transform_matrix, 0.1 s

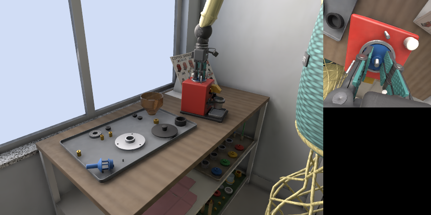R 586 -490 996, 0 0 -100, -6 -100 0, 27. Base. Camera 301 628 1327, 38 -83 -42, -91 -42 1
matrix: 0.998 -0.060 0.001 0.586 -0.060 -0.998 -0.004 -0.490 0.002 0.004 -1.000 0.996; gripper: 0.027
base: 0.000 0.000 0.000

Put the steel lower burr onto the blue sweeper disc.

matrix: 0.998 -0.061 0.002 0.586 -0.061 -0.998 -0.005 -0.490 0.003 0.005 -1.000 1.012
